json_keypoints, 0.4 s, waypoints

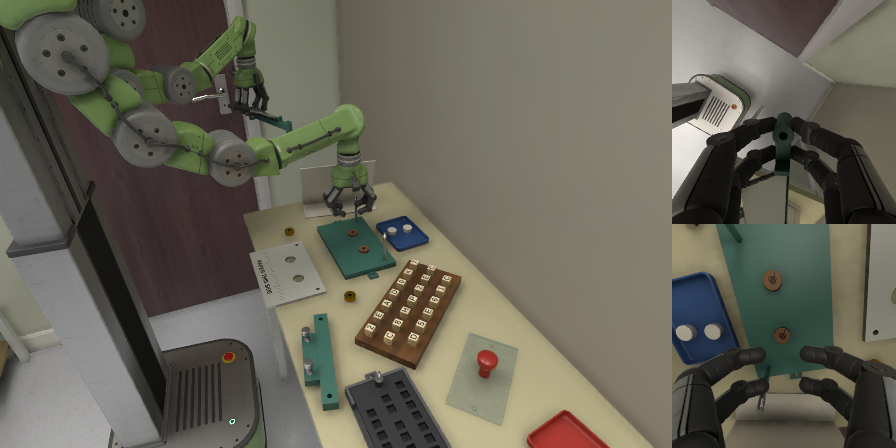R 573 -13 877, -1 -1 -100, -100 3 1, 32, tips 18 -25 131, 18 23 130, -18 24 130, -18 -24 130. L 378 490 1008, 0 0 -100, 83 56 0, 11, tips 19 13 145, 18 -14 145, -18 -14 145, -18 13 146. Base. Camera 324 -962 1514, 18 81 -57, 97 -24 -4
{"right": {"points": [573.7, -11.9, 997.3, 599.1, -13.7, 877.1, 546.8, -11.8, 877.5], "thumb": [18.4, -24.8, 130.7], "index": [18.4, 23.4, 130.3], "middle": [-18.4, 23.6, 130.1], "ring": [-18.4, -24.0, 130.0]}, "left": {"points": [378.0, 490.3, 1128.1, 390.6, 499.0, 1008.0, 364.6, 481.5, 1008.1], "thumb": [19.1, 13.1, 145.0], "index": [18.4, -14.2, 145.1], "middle": [-18.4, -13.9, 145.1], "ring": [-18.4, 12.7, 145.6]}, "base": [0.0, 0.0, 0.000]}

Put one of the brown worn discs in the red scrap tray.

{"right": {"points": [574.8, -12.4, 936.6, 601.5, -13.7, 816.6, 547.7, -11.6, 816.7], "thumb": [18.4, -25.5, 131.1], "index": [18.4, 24.8, 130.8], "middle": [-18.4, 25.1, 130.6], "ring": [-18.4, -25.2, 130.5]}, "left": {"points": [377.3, 490.8, 1129.4, 385.5, 495.4, 1009.3, 368.9, 484.2, 1009.4], "thumb": [18.1, -14.9, 130.0], "index": [18.4, 28.8, 115.1], "middle": [-18.4, 32.2, 108.1], "ring": [-18.4, -32.3, 109.6]}, "base": [0.0, -0.1, -0.001]}
